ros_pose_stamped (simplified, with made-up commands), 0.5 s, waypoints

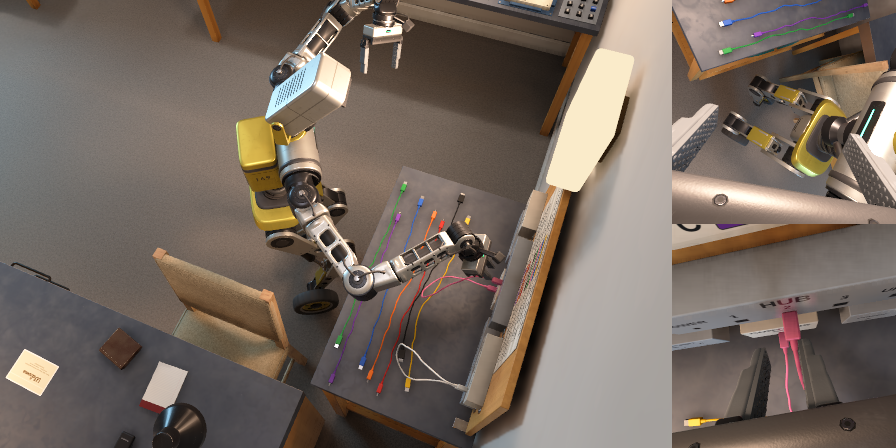R 535 -486 249, 44 -23 -87, -48 -88 -1, 26. L 337 130 464, -20 -53 -82, -84 -34 43, 110. Base. Camera 133 -1011 1823, 0 43 -90, 98 -15 -8
right_pose: {position: {x: 0.5347, y: -0.4857, z: 0.2490}, orientation: {x: 0.936, y: -0.240, z: 0.250, w: 0.058}}
right_gripper: {position: 0.0258}
left_pose: {position: {x: 0.3369, y: 0.1298, z: 0.4644}, orientation: {x: 0.817, y: -0.492, z: 0.053, w: 0.295}}
left_gripper: {position: 0.1100}
base: {forward: 0.0000, left: 0.0000, turn_left: 0.000}

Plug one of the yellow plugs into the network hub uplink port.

right_pose: {position: {x: 0.5123, y: -0.3783, z: 0.2143}, orientation: {x: 0.967, y: 0.022, z: 0.249, w: -0.049}}
left_pose: {position: {x: 0.3368, y: 0.1298, z: 0.4644}, orientation: {x: 0.817, y: -0.492, z: 0.053, w: 0.295}}
